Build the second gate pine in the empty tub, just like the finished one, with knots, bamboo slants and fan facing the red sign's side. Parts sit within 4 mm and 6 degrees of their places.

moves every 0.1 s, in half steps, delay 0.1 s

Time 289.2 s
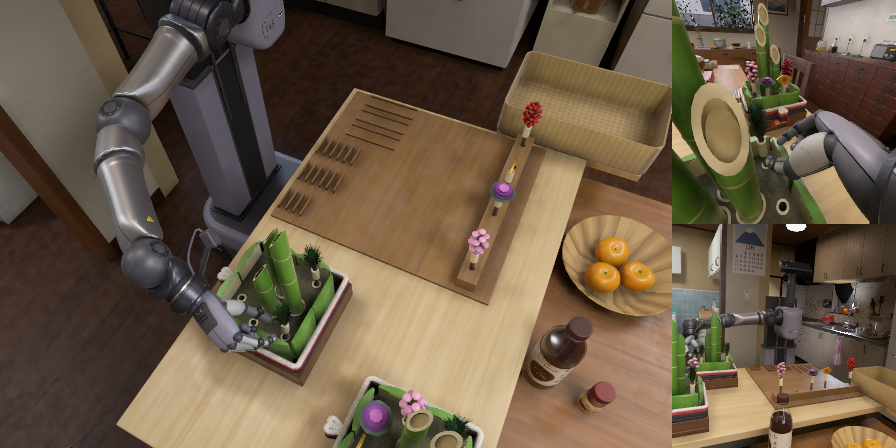C556 R466681327570569520528499404010t512523604i513556605m505536562r492533555e403653410

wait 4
R510500507500506500500
R520500509503510500500
R529500511501512498500
R532498510501512498500
R525498510
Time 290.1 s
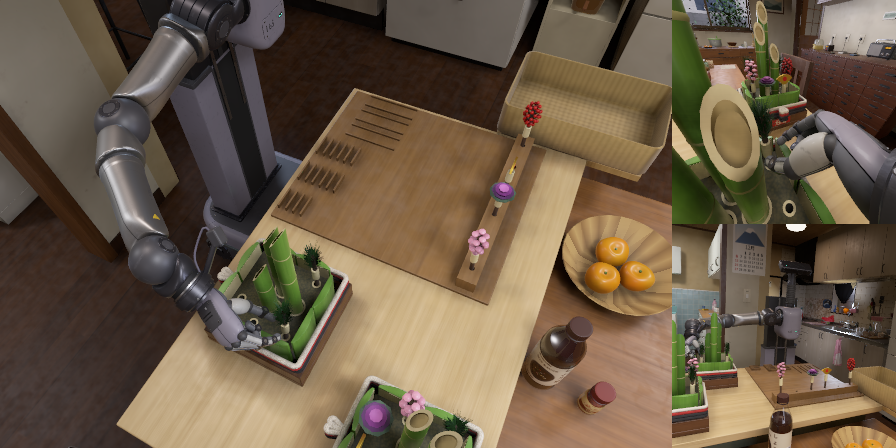C556 R469682327570569518525499403010t512523604i513556605m505536562r492533555e402653411

hold
R507498505
hold
hold
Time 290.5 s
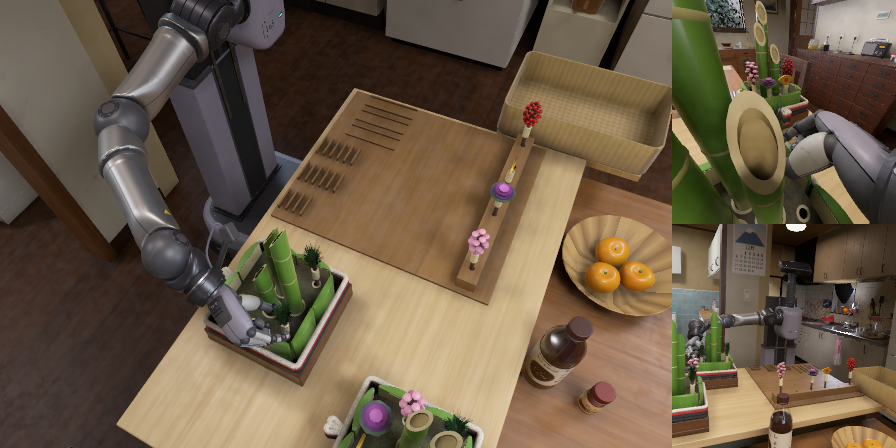C556 R472682328571568515521499402010t512523604i513556605m505536562r492533555e401654411

Rt500504500i500496500
Rt500505500i500495500
hold
Rt500504500i500495500
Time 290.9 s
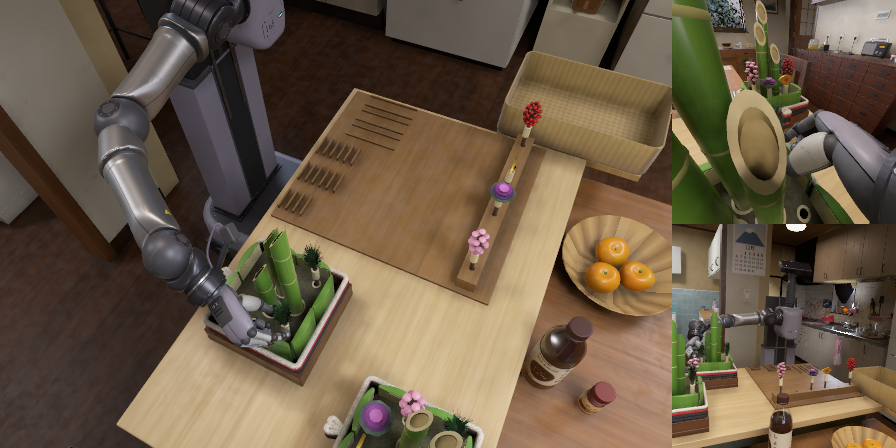C556 R472682328571568515521499402005t512527604i513552605m505536562r492533555e401653411

Rt500504500i501495500
Rt500501500i500498500
Rt501505498i501495498r500500499
Rt501508497i501492497m500500497r500500497
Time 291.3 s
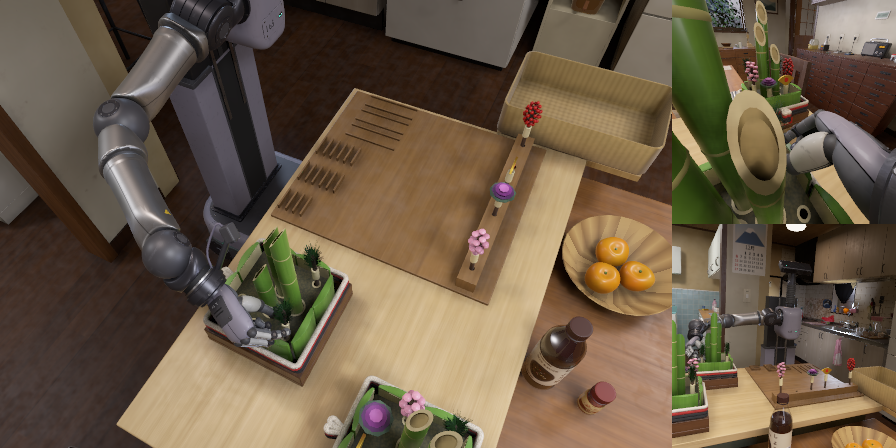C556 R472682328571568515521499402003t512528605i513551606m505536562r492533555e401653411

hold
R498494503502500497500t501509497i502492497e498492499
R493492503506500492500m500500497r500500498
R492492501507500490500r500500498
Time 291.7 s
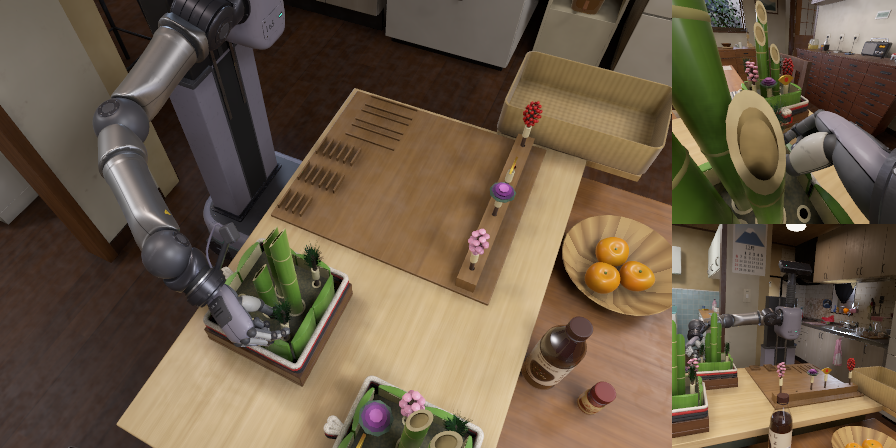C556 R472682328572568515521500402001t513529604i514549605m505536559r492534552e401653411

R492494501509500491500t501508498m500500497r500500498
R493500503
R498506503m500500497r500500498e500494500
R499506504501500498500e498494499
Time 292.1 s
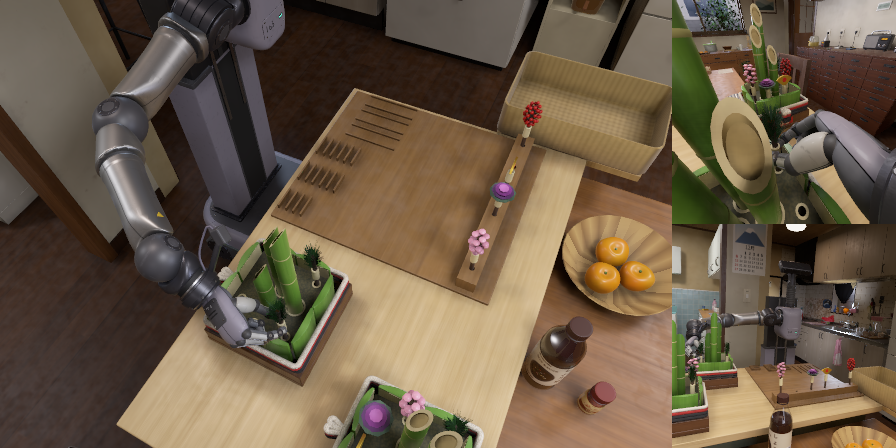C556 R471681328575564518521503402001t513530604i514549605m506536556r492534550e401653411

R500504503
Ri500492498m500501499r500501499
hold
hold
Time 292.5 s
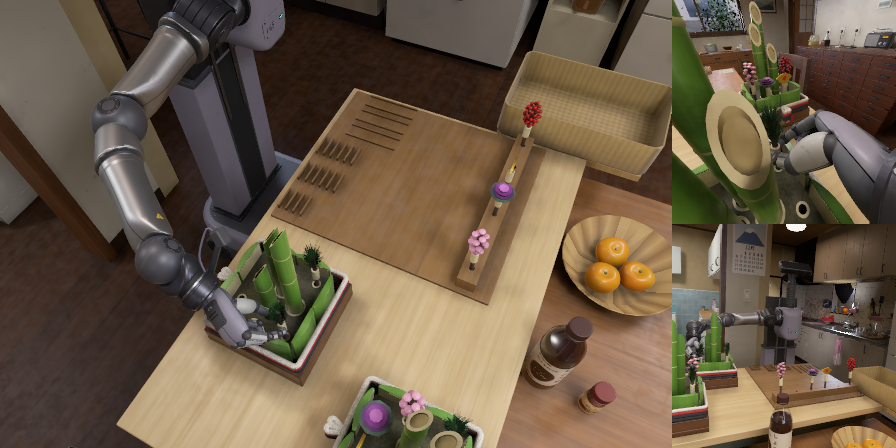C556 R470682328575564518521503402001t513530604i514549605m506537554r492534548e401652411

Rm500501499r500501499
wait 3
Rt501504499i501496499
Rt500501500i500500501
Rt500498500i500502500
Rt500497500i499502499
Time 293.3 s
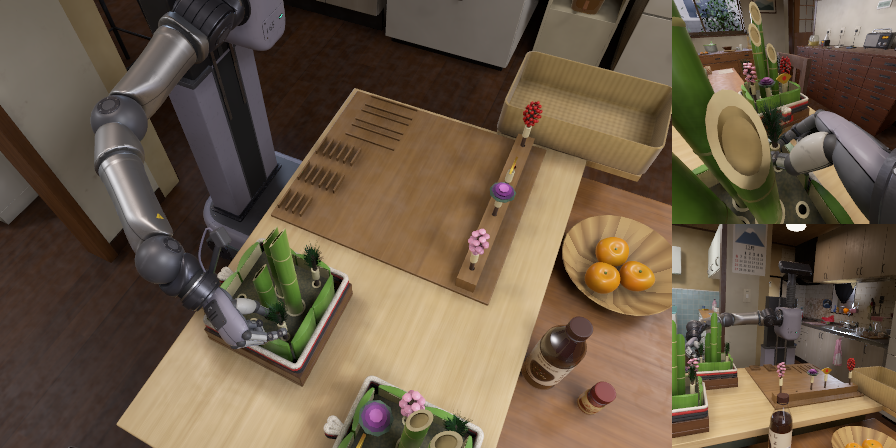C556 R470682328575564518521503402002t513529604i513550606m506538552r492535547e401652411

Rt500496500i499503499
Rt500495500i499505500m500499502r500499502
Rm500499503r500499505
Rt500498500m500499506r500498505
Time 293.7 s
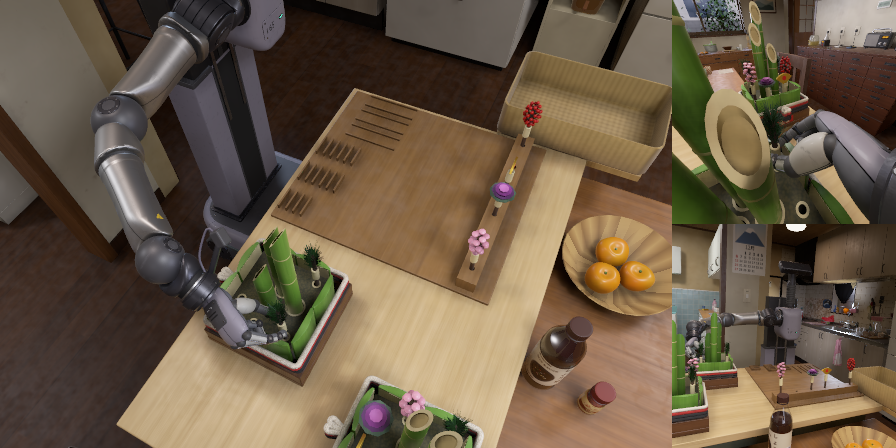C556 R470682328575564518521503402008t512525604i513554605m506538553r492535548e401652411

Rm500500504r500499505
Rm500498504
R493498503m500499503r500500503
R481498499m500499503
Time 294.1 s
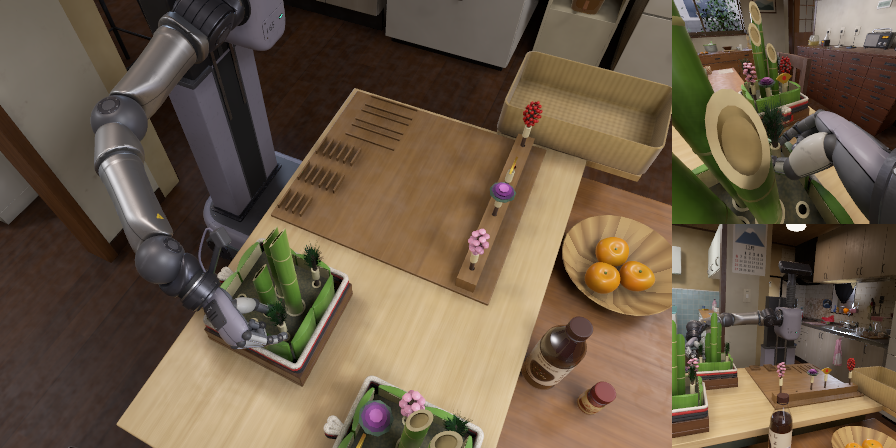C556 R470682328575564518521503402011t512523604i512556606m506536558r492533554e401652411

R465496495
R451492490
R454492492m500501501
R466492496
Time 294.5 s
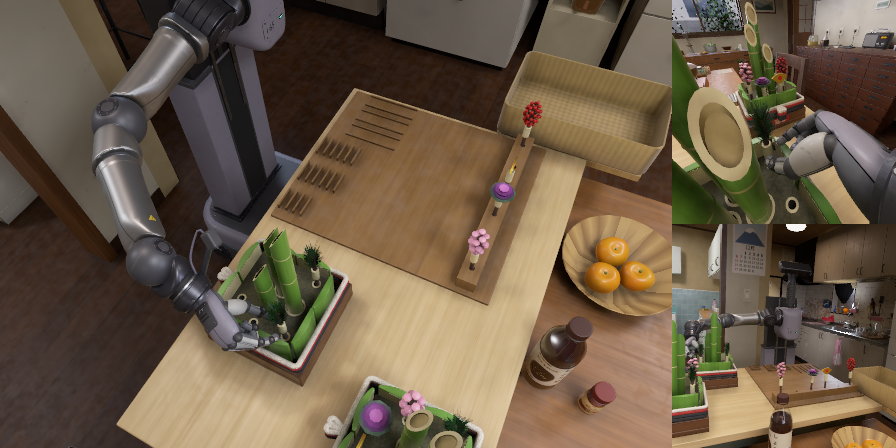C556 R466682327575564518521503402010t512523604i512556606m506535561r492533556e400653411

hold
Rm499501501
hold
hold
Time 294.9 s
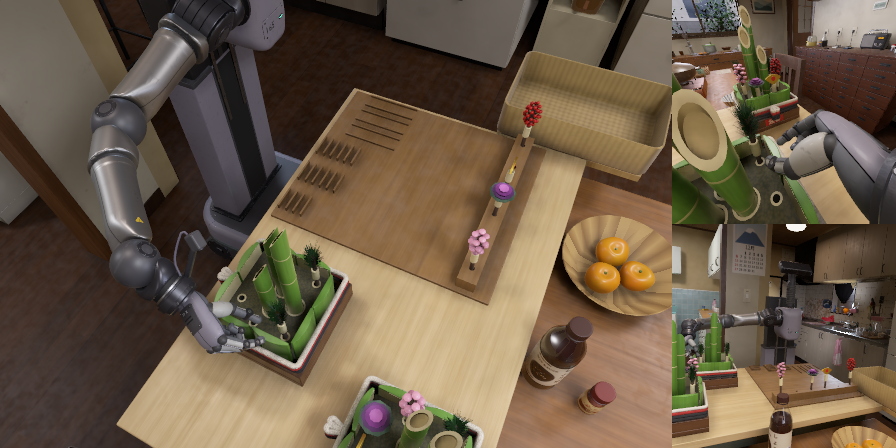C556 R462681326575564518521503402011t512523604i512556606m505536562r492533556e400654412

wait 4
R487468505500504500500t500498500i500501499
R472442512500508500500
R454432538500514500500i500501500
R438438567500520500500
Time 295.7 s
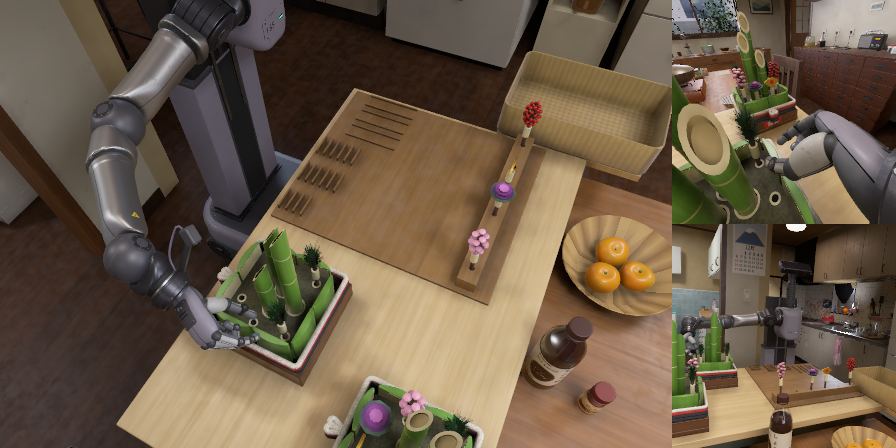C556 R460677327575563517520503402012t512522604i513557605m505537562r492533556e399655412

R437456600498526499500
R446470626497530500500
R477482645497532500500
R514490651497530500500
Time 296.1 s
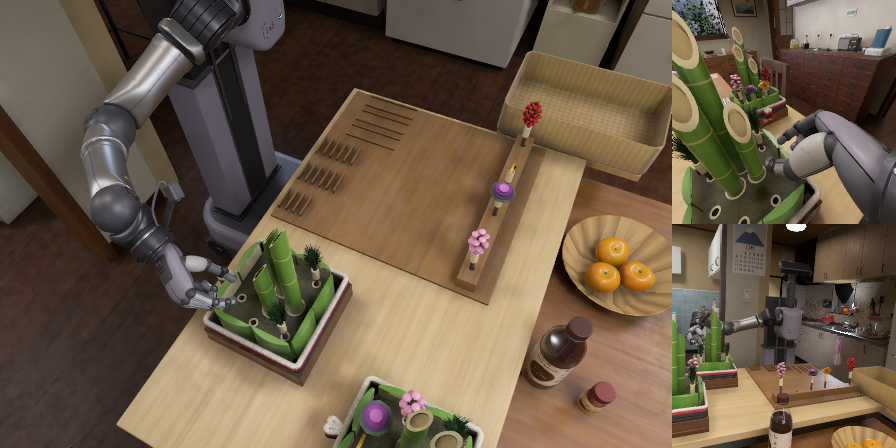C556 R452671341577563507507503400013t512521604i513557606m505537562r492533556e387668423

R554498643497530500500
R589504628497528500500e482522539
R618514600500528500500e508504496
R638520572500528500500e531484456
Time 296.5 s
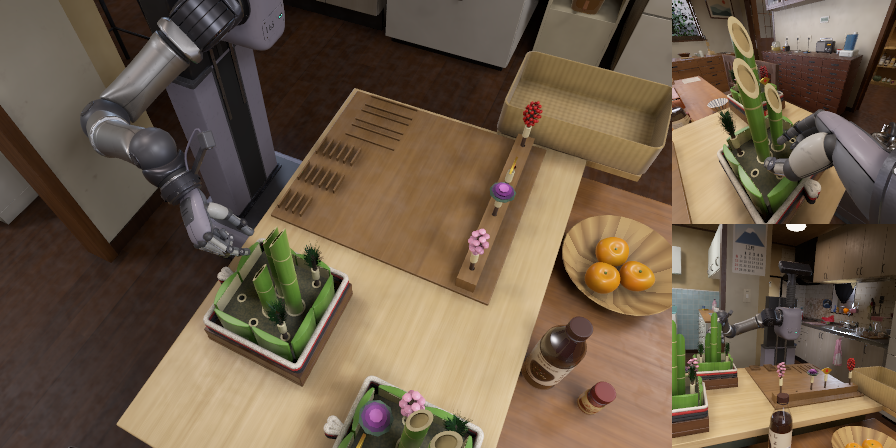C556 R459670361576564493490501400013t512521604i513557606m505537562r492533556e379675435

R650524544501528498500e553458420
R656528524498530499500e572430397
R657528513498530499500
R655528506498530499500
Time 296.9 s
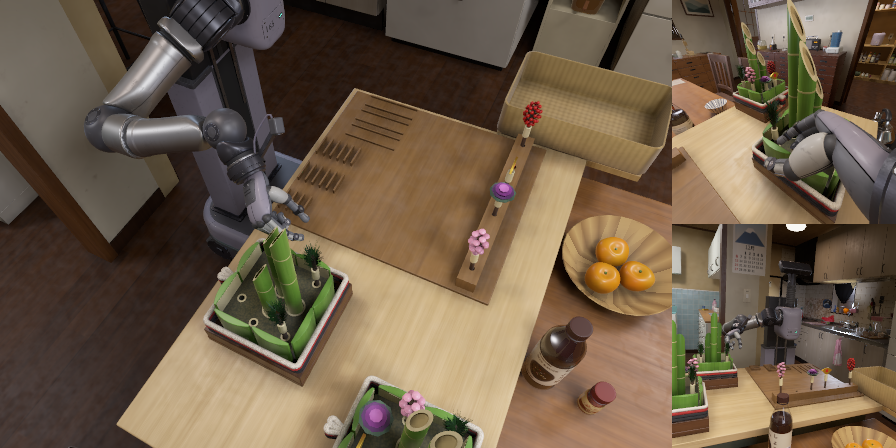C556 R482675368574564483476502403013t512521604i513557606m505537562r492533556e385671426

R647526503497528500500
R641526501497528500500e669298423
R640526498497530500500e701316453
R648528501498530499500e722362483
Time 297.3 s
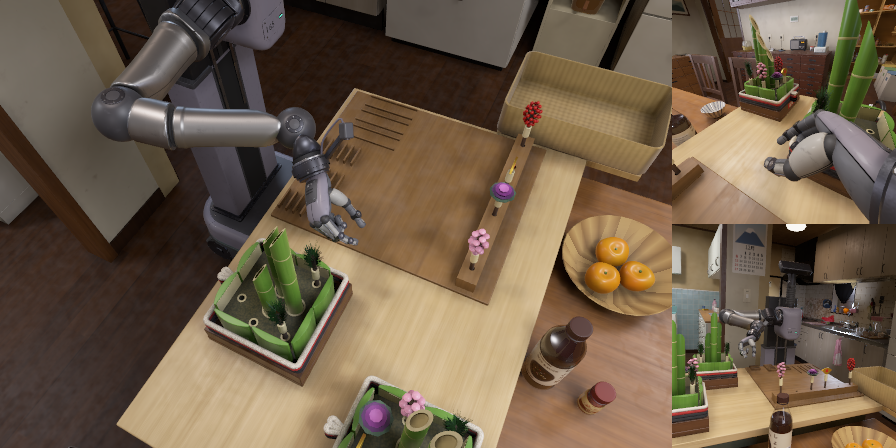C556 R504679367571565471461501408013t512521604i513557606m505537562r492533556e405646409

R657530505498530499500e730414507
R664530510498528499500e725458528
R656530511498526499500e705496541
R640526513500524500500
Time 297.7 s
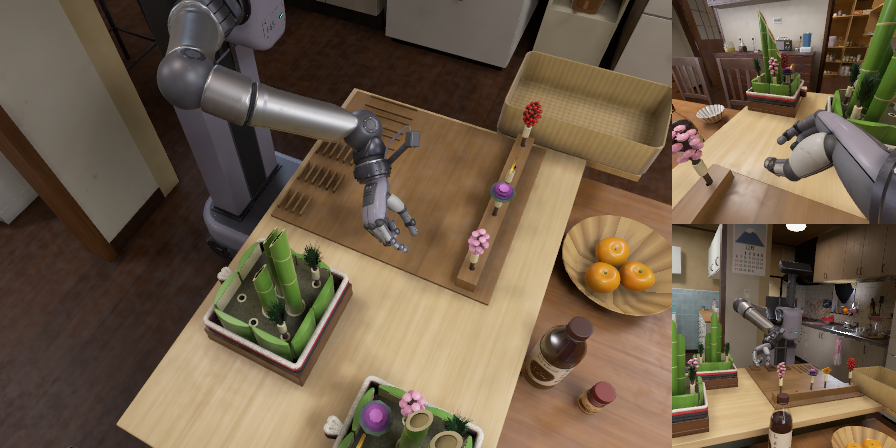C556 R527684366565564459447500415013t512521604i513557606m505537562r492533556e438628408

R611522512500518500500
R581514510
R551508507
R528502505
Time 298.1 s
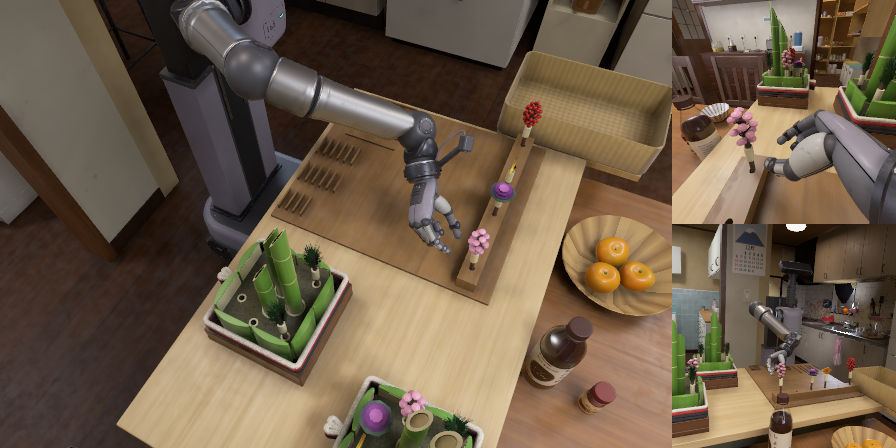C556 R544687367561564453439500421013t512521604i513557606m505537562r492533556e462631415

hold
hold
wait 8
R497496500
hold
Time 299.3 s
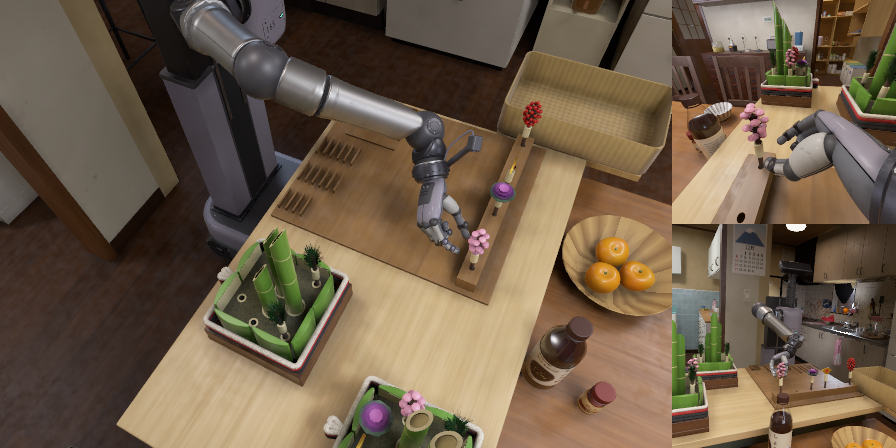C556 R546688367561564453439500421013t512521604i513557606m505537562r492533556e466632416

hold
hold
hold
R509506491500502497500
R518514478499502494500
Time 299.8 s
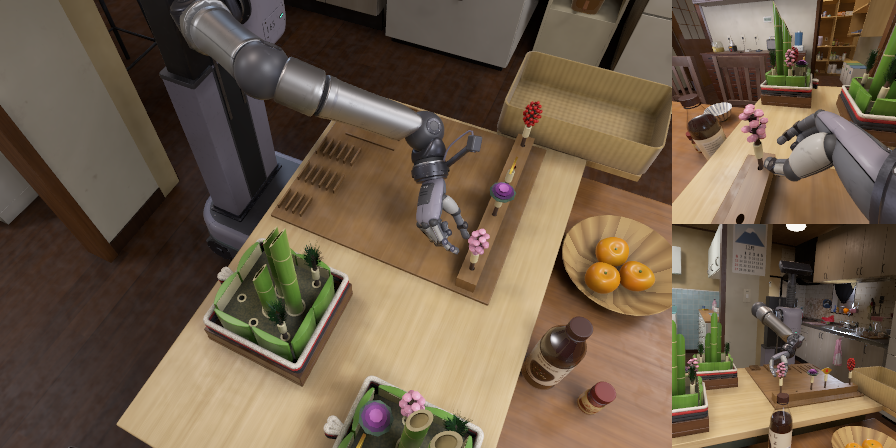C556 R546688367561564453439500421013t512521604i513557606m505537562r492533556e466632416

R528516471500500493500
R532510471499500492500
R523504482500500493500
R513498492
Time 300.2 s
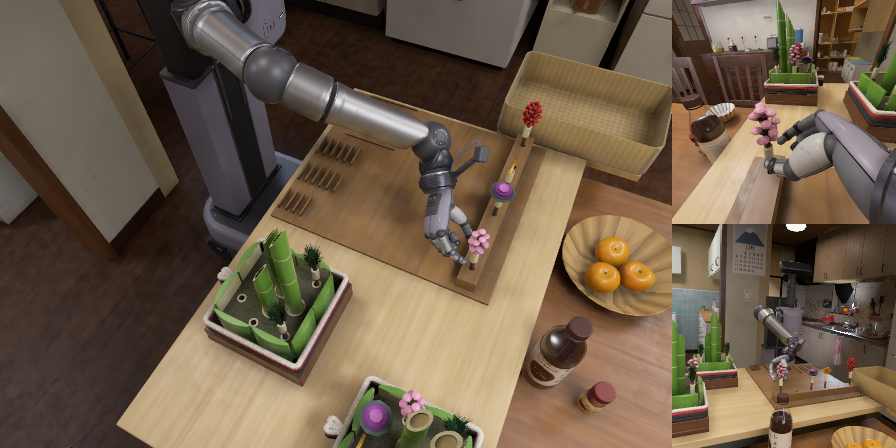C556 R550690363563562453439502421013t512521604i513557606m505537562r492533556e469635418

hold
R502496501
hold
Rt500504500i500495500
Rt500505500i500494500
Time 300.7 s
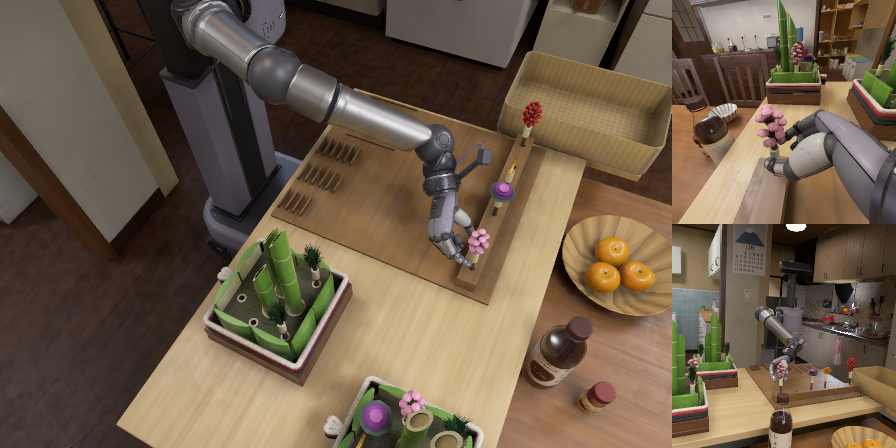C556 R551690362563561453438503421013t512521604i513557606m505537562r492533556e471637418

Ri500494500
Rt500504500i501494500
Rt500504500i501494500
Rt500504500i501494500
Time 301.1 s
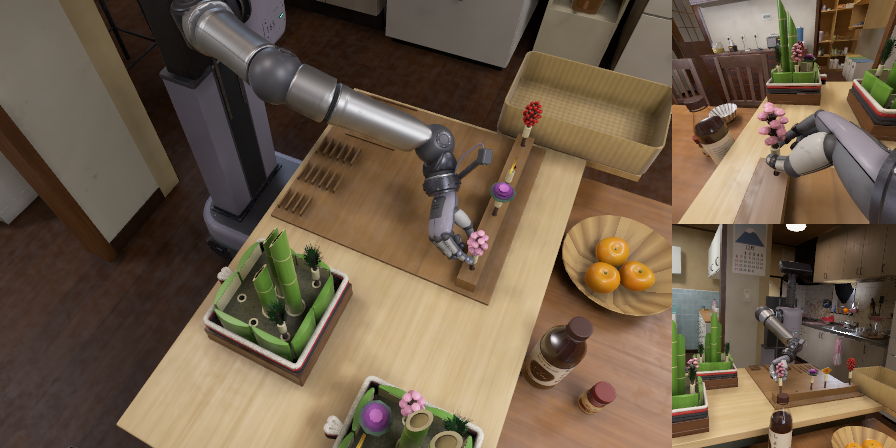C556 R551690362563561453438503421005t512526604i513550606m505537562r492533556e471637419

Rt500502499i500496498
Rt501506498i501492497m500500498r500501498
Rt501509497i501491496m500500497r500500497
Ri501493497
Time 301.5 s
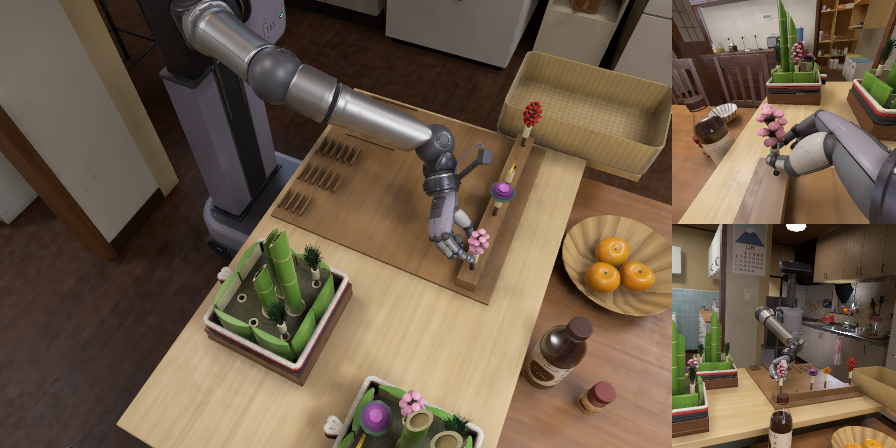C556 R551690362563561453439503421003t512527604i513548605m505537561r492534555e471637419

R499492502t501510497i501492497m500500497r500500498
R499470502r500500498
R496442502t501509498m500500497r500500498
R484414506
R464400509499504502500m501500497r500500498
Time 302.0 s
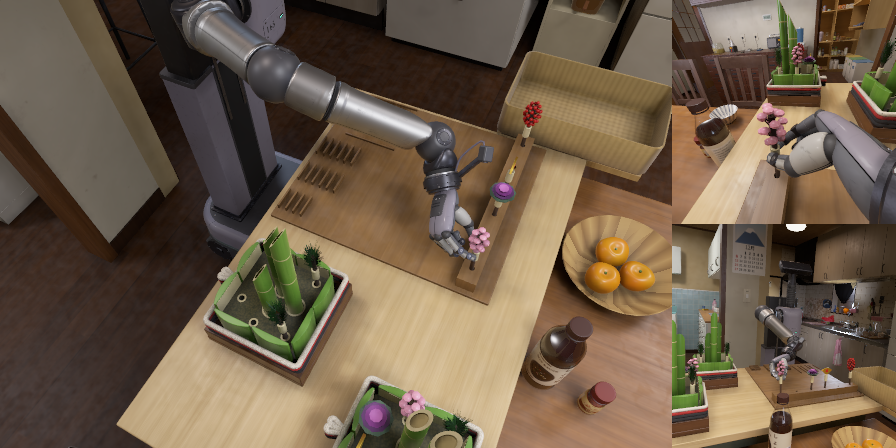C556 R551687362563561453439503421002t513528604i513548605m505537558r492534551e470635418

R429406514499506502500
R399420519500508503500
R375434522500508503500m500500498r500501498
R363444524502508501500
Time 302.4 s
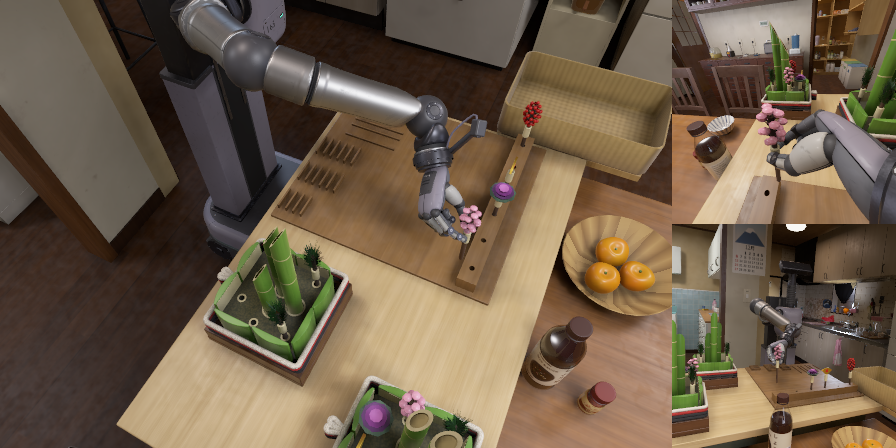C556 R543673363562562451437502423002t513528604i513548605m506537555r492534550e460626415

R359452523500508503500e359484467
R356456521500508503500
R355462518500508503500m500501499r500501499
R352466516500510503500
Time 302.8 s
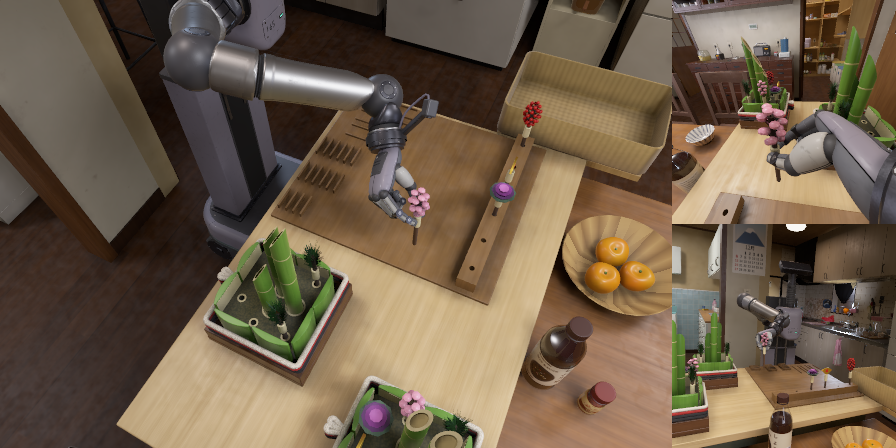C556 R522665366559562449434502425002t513528604i513548605m506537554r492535548e440621410

R352474513500510503500
R351478510500510503500
R352484509
R353490507502508501500
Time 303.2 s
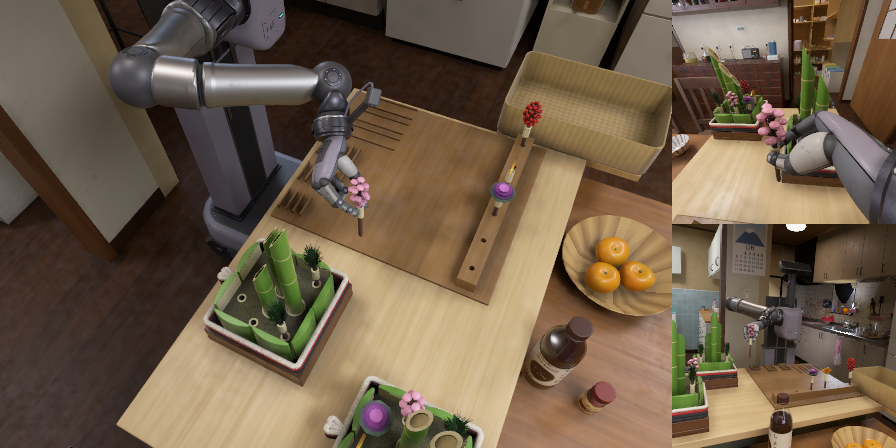C556 R499660368556563446430501428002t513528604i513548605m506538553r492536547e417628408

R354494505502508501500e390670535
R358496501500510503500e410660549
R376500482e429622553
R406506463e450580543
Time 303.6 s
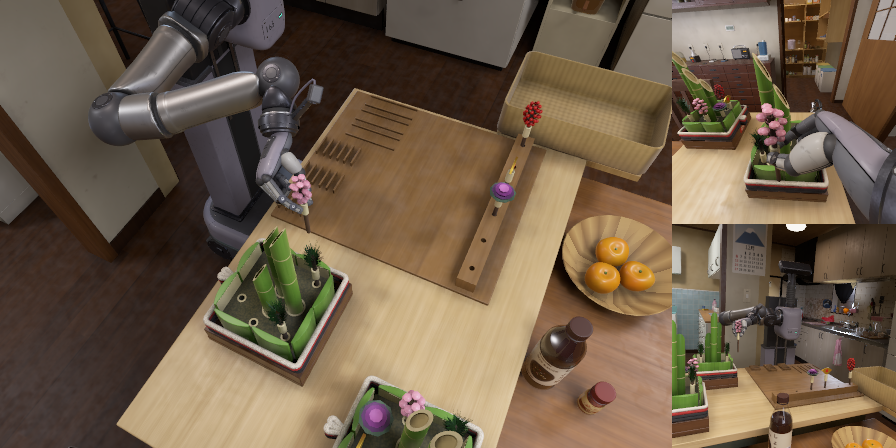C556 R478659369554564446428502430002t513528604i513548605m506538553r492536547e399653412

R454524453499506502500e473542525
R494542452e493512507
R511556466e499502502
R513560482
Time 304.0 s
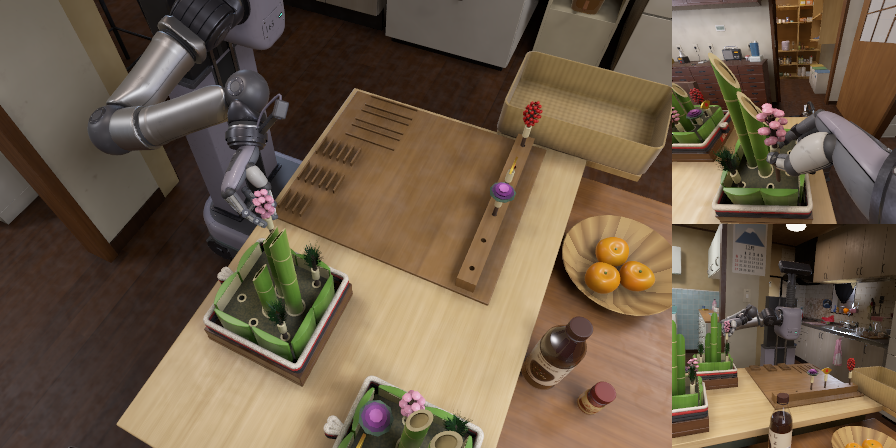C556 R466662363552564443426501433002t513528604i513548605m506538553r492536547e393663417

R506544495
R503526500
hold
hold
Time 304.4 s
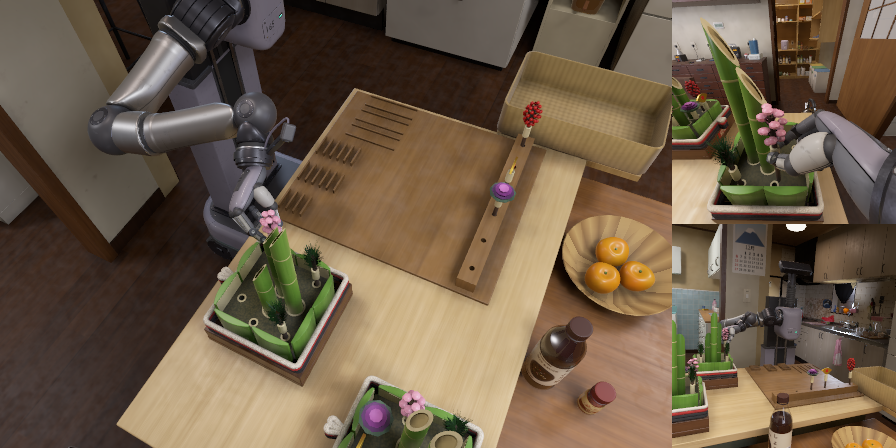C556 R468669360551564443426500433002t513528604i513548605m506538553r492536547e393663417

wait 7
R502500501
hold
hold
hold
R503498502
hold
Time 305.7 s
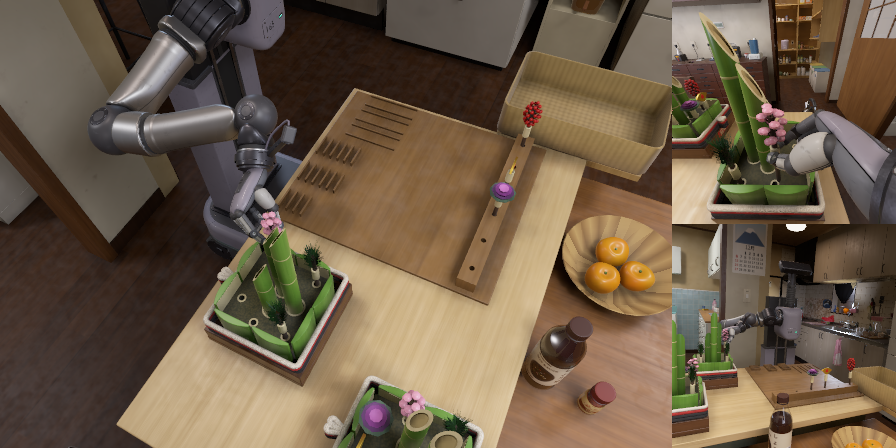C556 R468670360551564443426500433002t513528604i513548605m506538553r492536547e393663417

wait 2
R502500501
R506502499
R510504500497500500500
R513504499
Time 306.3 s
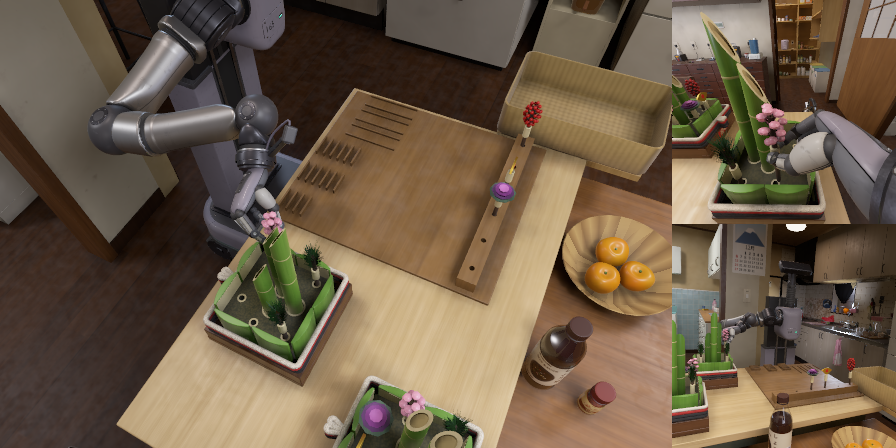C556 R468670360551564443426500433002t513528604i513548605m506538553r492536547e393663417

R512504501
R507504500498500499500
R504506501
R502508501
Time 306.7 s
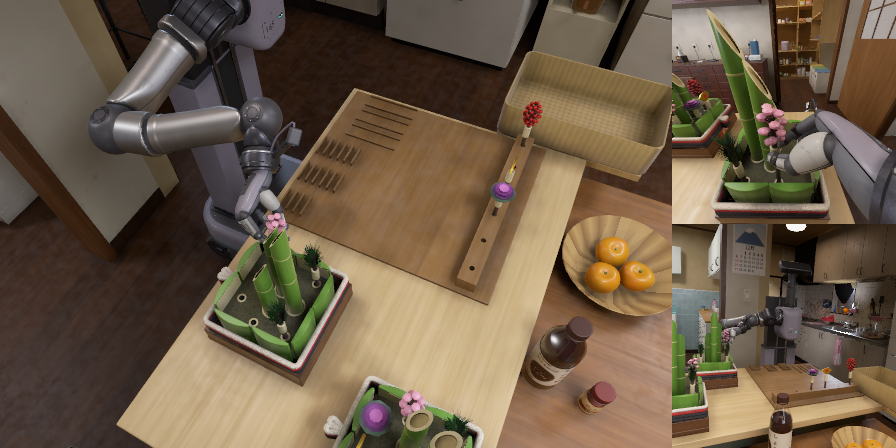C556 R470671360551564442426500433002t513528604i513548605m506538553r492536547e394661416

R502510501
R500512503
R500514503
R500514503
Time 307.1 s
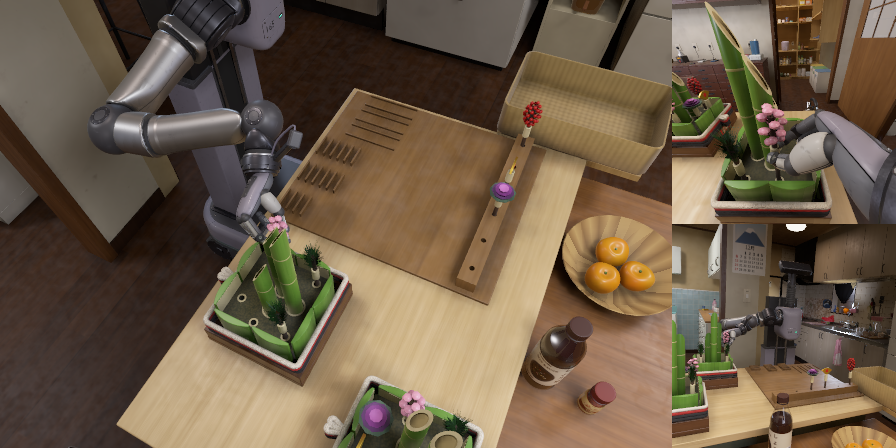C556 R470673360552563442426500433002t513528604i513548605m506538553r492536547e394662417

R502514501
R502514501
R502514501
R502514501
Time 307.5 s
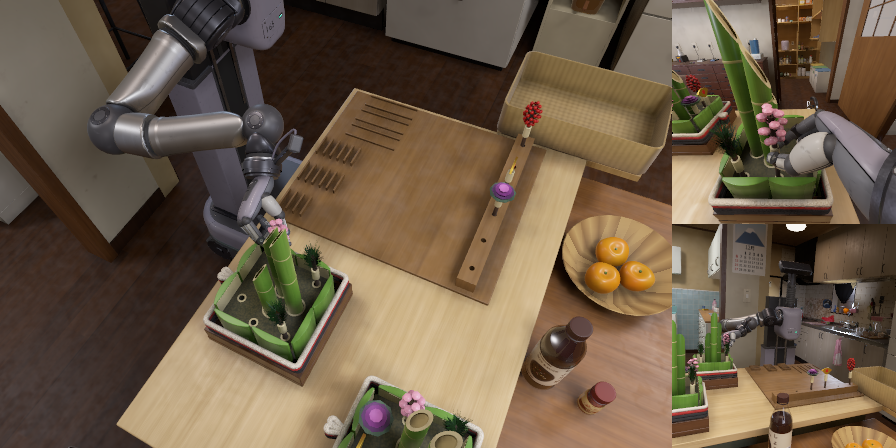C556 R470675360552563442426500433002t513528604i513548605m506538553r492536547e393662417

R502514501500500497500t501509497i501493498r499501500
R500514503
R500514503
R500514503501500498500
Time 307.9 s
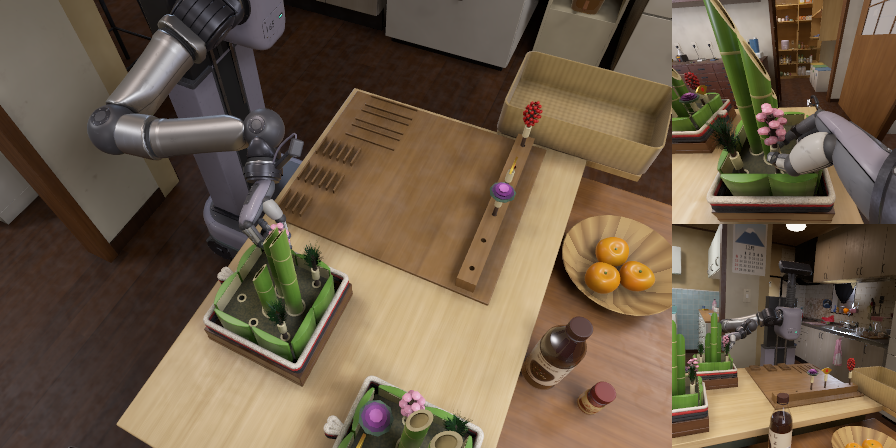C556 R470677359552563442426500433002t513529604i513548606m506538553r491536547e393663417

R502514501
R502514501501500498500
R502514501
R502514501
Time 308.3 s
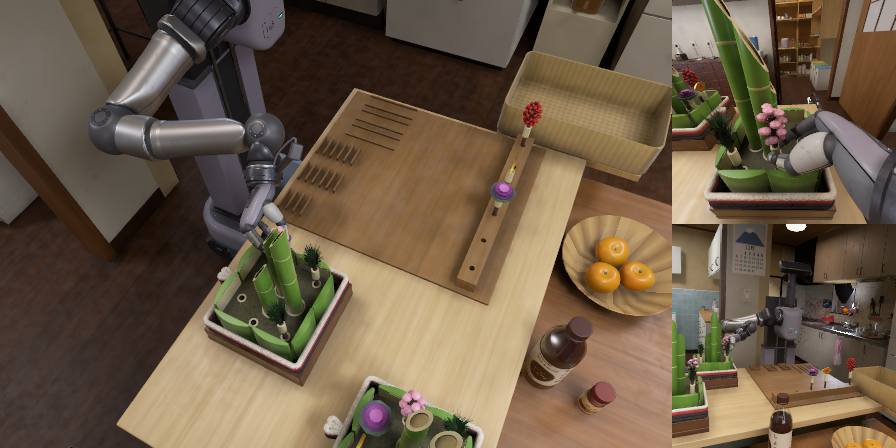C556 R470680360553563442426501433002t512529604i513548606m506538553r491536547e393663418

R502512501
hold
hold
R500500503
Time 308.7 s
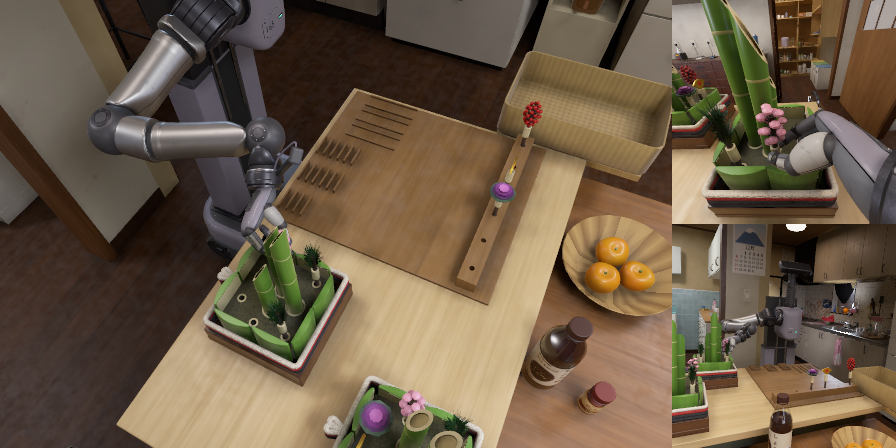C556 R470682359553562442426501433002t512529604i513548606m506538553r491536547e392663418

hold
hold
Rt501504499i501495499
Rt500501500i500499500
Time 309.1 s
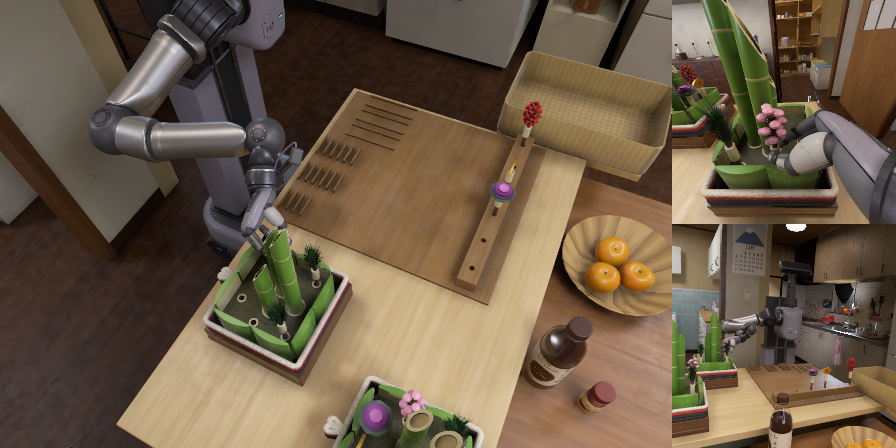C556 R470682360553562442426501433002t512529604i513548606m506538553r491536547e392663418

Rt500499500i500501500
Rt500497500i499503500
Rt500496500i499504500
Rt500495500i499507499m500500502r500499502
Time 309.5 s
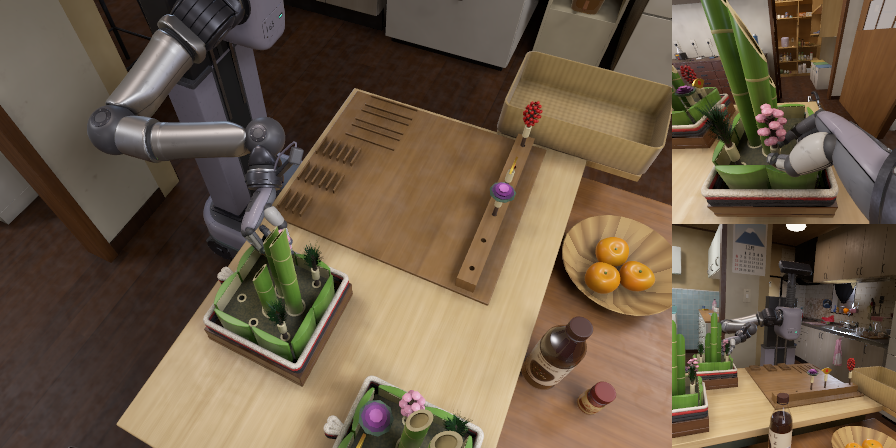C556 R470682360553562442426501433004t512527604i513550606m506538553r491536547e392663418

Rt501497500i500505499m500499503r500498505
Rm500499506r501498506
Ri500501500m500499504r501499505
Rr500499504
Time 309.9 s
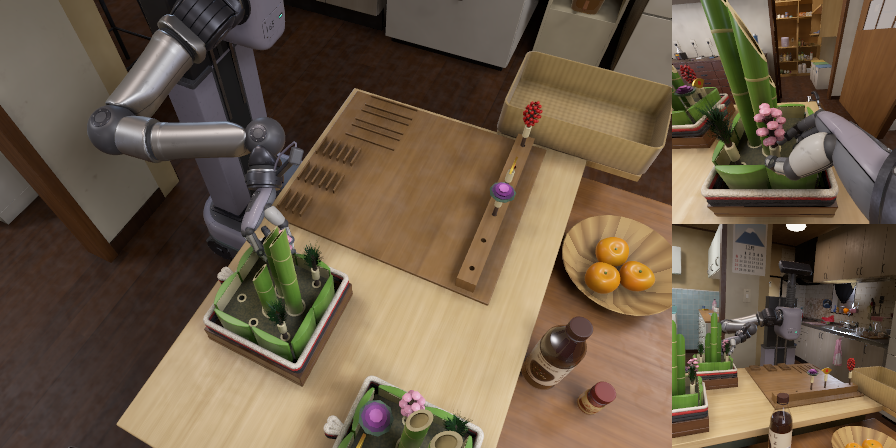C556 R470682360553562443426502433011t513523604i513556605m506537556r491534551e392663418

R497498505m499500502
R487498515i500499500
R477496526
R466494537m500500502
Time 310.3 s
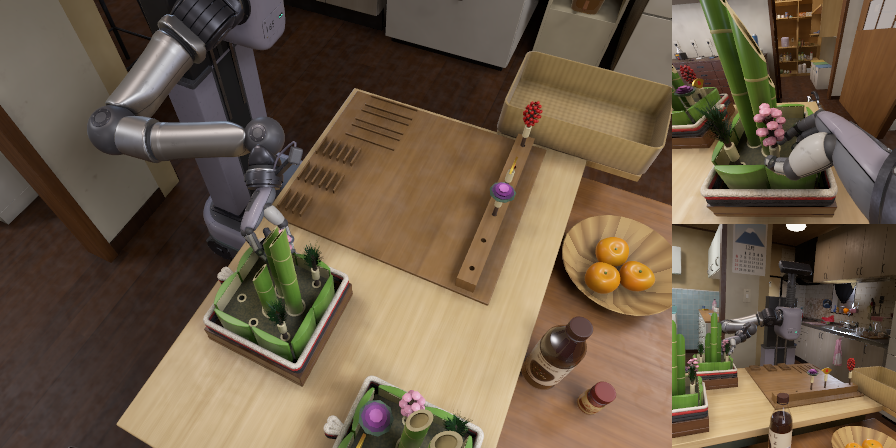C556 R470682360553562443426502433011t513523604i513557605m505537559r491533555e392664418

R468490539
R478492528m500500502
hold
Rm500500501
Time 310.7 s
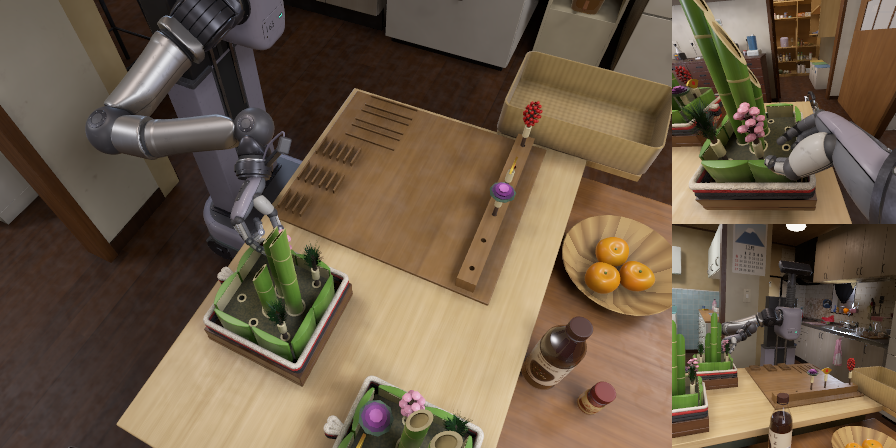C556 R465681365553562443426502433011t513523604i513556605m505537561r491533555e388668423

Rm500500501
hold
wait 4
R497468515500496500500t500498500i500501500
R499440529500492500500
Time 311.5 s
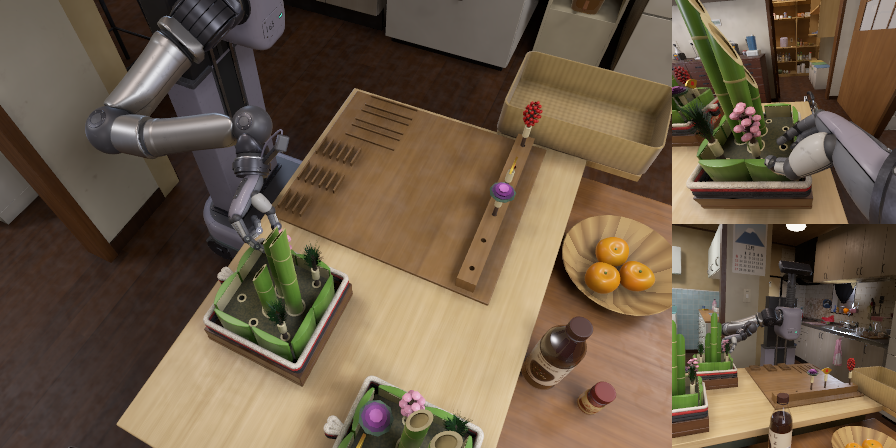C556 R464681366553562443426502433011t513523604i513556605m505537562r491533555e388669423

R530434548500486500500
R571448559500480500500
R611476565499476502500
R632496566499474502500
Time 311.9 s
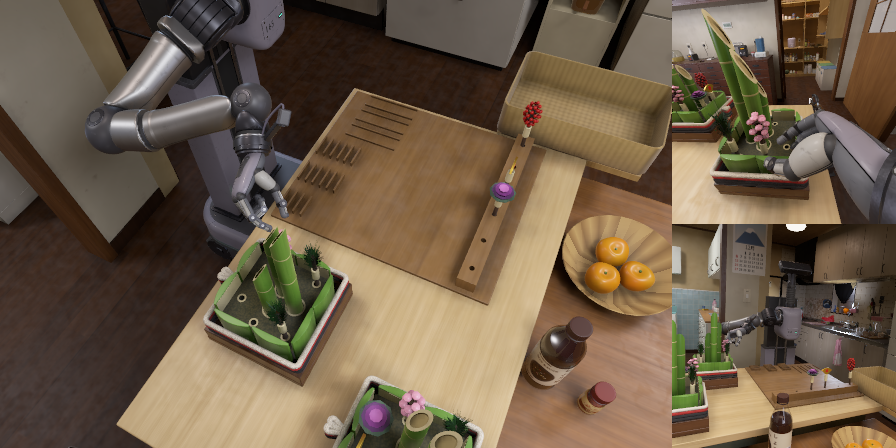C556 R470672373557562447431502428013t513521604i513557605m505537562r491533555e389667422

R639510566499474502500
R641516564502474501500
R641518564502476501500
R641518564502476501500
